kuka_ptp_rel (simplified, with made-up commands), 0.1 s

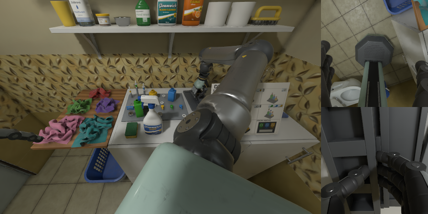R joints 39 114 -68 72 -69 26 20, 174 -802 903, 1 0 -100, 80 60 0, 8, tips 0 -15 145, 23 10 146, 0 10 147, -23 10 147. L joints 143 10 -117 96 -69 50 -98, 485 28 1132, 0 0 -100, 0 -100 0, 126, tips 0 76 145, 23 -74 147, 0 -74 147, -23 -74 147. Torso joints 673. Base. Head -61 42. Camera 94 -79 1405, 36 -64 -68, -87 -49 0

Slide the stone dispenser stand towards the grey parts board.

R: PTP_REL {A1 0.57, A2 0.03, A3 -0.17, A4 0.64, A5 -0.19, A6 -0.31, A7 1.86}
R: GRIP(0.0)
